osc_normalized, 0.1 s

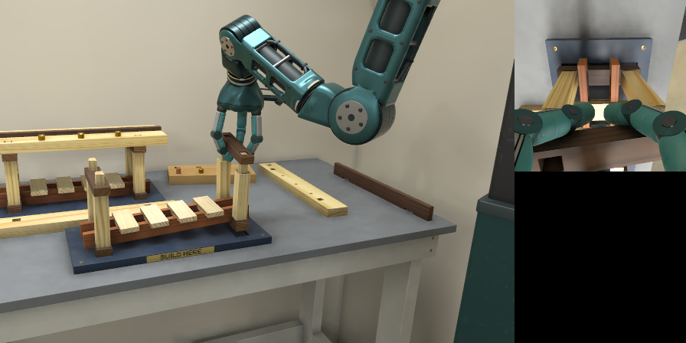R 444 16 168, 0 7 -100, -60 80 5, 11, tips 0 -15 151, 11 6 151, -13 7 152. Base. Camera -241 720 425, 64 -72 -28, -74 -67 5

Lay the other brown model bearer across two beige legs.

[0.044, -0.001, 0.037, -0.008, 0.017, -0.167, 0.38, 0.000, -0.041, -0.004, 0.041, 0.023, -0.003, -0.037, 0.025, -0.001, 0.000, 0.000, 0.000]
